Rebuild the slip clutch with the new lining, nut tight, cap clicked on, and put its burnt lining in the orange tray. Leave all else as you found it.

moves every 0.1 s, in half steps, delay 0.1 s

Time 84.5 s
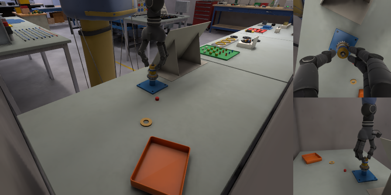C533 R510576436499600501591501457036t500470677i515528678m485529678e553406495

hold
hold
Rt500505500i500496500m500496500
Ri500495500m500495500
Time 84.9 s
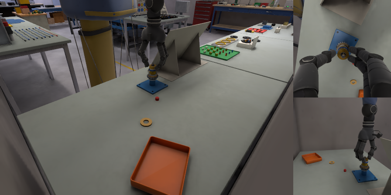C533 R510575437500600500591500458036t500470677i515528678m485528678e554407495

Rt500505500i500495500
Rt500505500i500495500m500495500
R498496504t500505498i500497499m500497499
Rt500516494i500489496m500488496
Rt500525488i500481492m500480492
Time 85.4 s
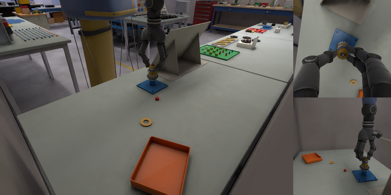C533 R510576436500600500591500458027t500475677i515524678m485525678e554407495

Rt500527487i500478491m500478491
Rt500527488i500478492m500478492
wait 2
R496494504498488500500
R492494503498476500500
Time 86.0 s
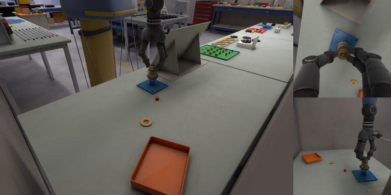C533 R510576436500600500591500458023t500477676i515523677m485523677e554407495

R492494503500462500500
R492496503502450500500e503508494
R492496501500436500500e504512498
R492494499500424500500t500525489i500477491m500476491e508516505
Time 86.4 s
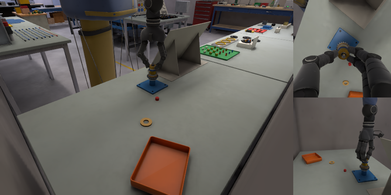C533 R510576436500600500598500481023t500478676i515524678m485524678e554408495

R494494497500412502500e509522509
R498496498500404502500
R500496498500398502500
R502496498500396500500e511522511
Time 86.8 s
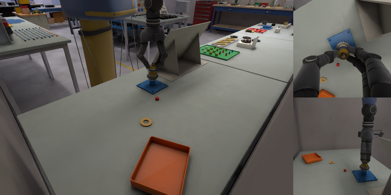C533 R510576436500600500592500540023t500478676i515524678m485524678e556412497

R502496500500396500500
R502496502500398500500
R504496504500398500500e510522517
R504496504500400500500
